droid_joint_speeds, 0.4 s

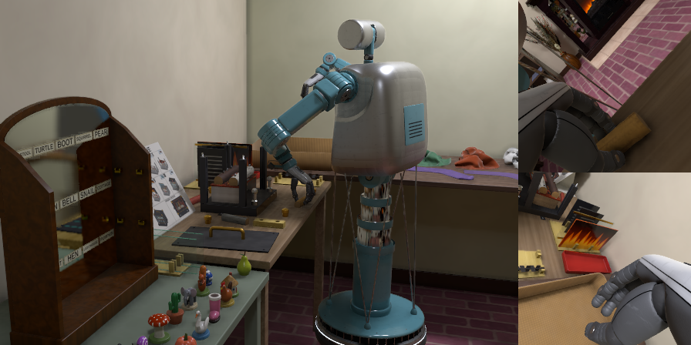R joints 79 53 -47 80 97 -87 -37, 542 -316 353, 0 0 -100, 50 87 0, 18, tips 15 30 124, 24 63 125, 6 63 125. L joints 38 56 -75 115 82 -84 -111, 203 242 19, 0 0 -100, 97 25 0, 20, tips 15 -29 124, 24 -64 126, 6 -65 125. Torso joints 326. Base. Camera -1096 2126 644, 61 -76 -22, -78 -63 0

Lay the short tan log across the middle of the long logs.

[0.00, 0.00, 0.00, 0.00, 0.00, 0.00, 0.00, 0.81, 0.000, 0.000, 0.000, 0.000, 0.000, 0.000, 0.000, 0.000, 0.000, 0.08, 0.18, 0.12, 0.20, 0.19, -0.06, 0.13, 0.94, 0.000, 0.000, 0.000, 0.000, 0.000, 0.000, 0.000, 0.000, 0.000, 0.000, 0.000, 0.000, 0.000]
